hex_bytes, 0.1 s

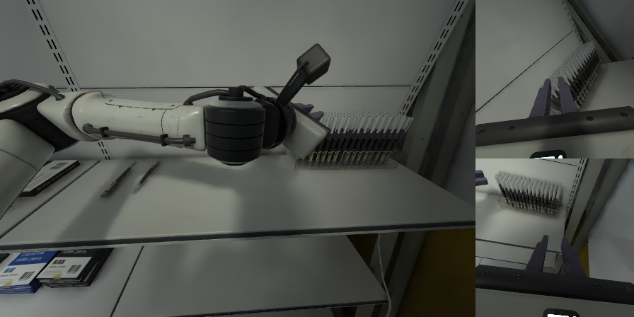R 470 54 144, -6 67 74, 100 0 9, 30. L 167 96 356, 66 13 74, 65 39 -65, 17. Base. Head 13 31. Camera 1366, 0 51 86, 100 0 0

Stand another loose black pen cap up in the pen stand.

800800800800800800C497957B376D78977AA0BD09800800800800800
